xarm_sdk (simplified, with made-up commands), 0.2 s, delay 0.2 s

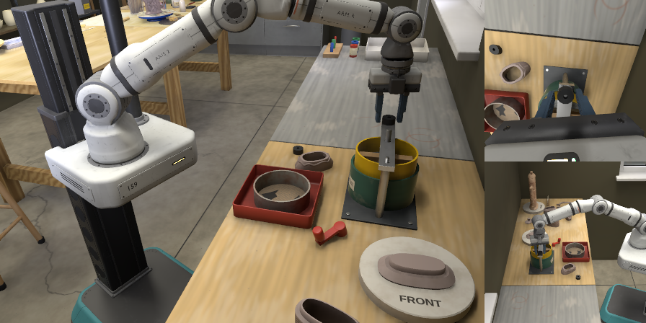R 618 449 169, 0 0 -100, 83 55 0, 41. Base. Camera 960 -452 594, -60 62 -51, 75 66 -6
arm.set_servo_cartesian([618.0, 449.0, 169.0, 179.9, 0.2, 123.6])
arm.set_gripper_position(315)
base.move(0.0, 0.0, 0.0)

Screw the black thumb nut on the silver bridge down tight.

arm.set_servo_cartesian([618.6, 449.3, 167.8, 180.0, 0.1, 147.7])
arm.set_gripper_position(145)
